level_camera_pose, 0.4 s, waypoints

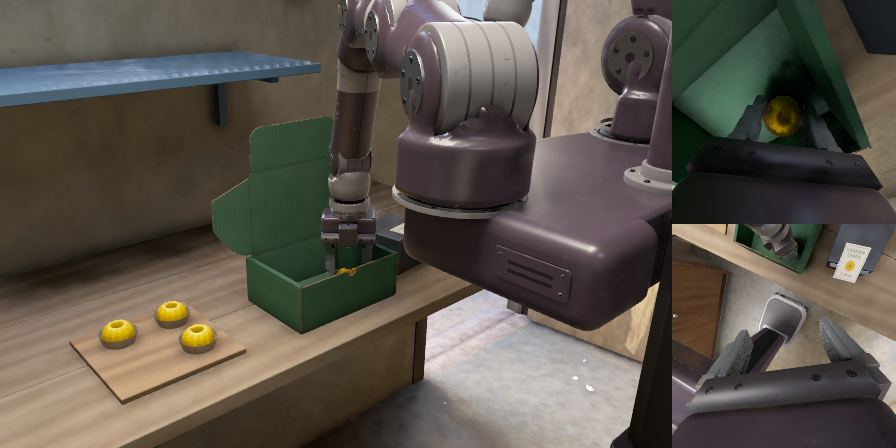R 217 214 1009, -27 95 -15, 25 22 94, 94. L 26 500 1038, 1 100 4, 100 -1 -6, 53. Base. Camera 538, 0 36 93, 100 0 0
R554553502473595485525522594094 L506625510501600504600499494053 B500500500

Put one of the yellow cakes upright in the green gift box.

L506630510501600505600500494052
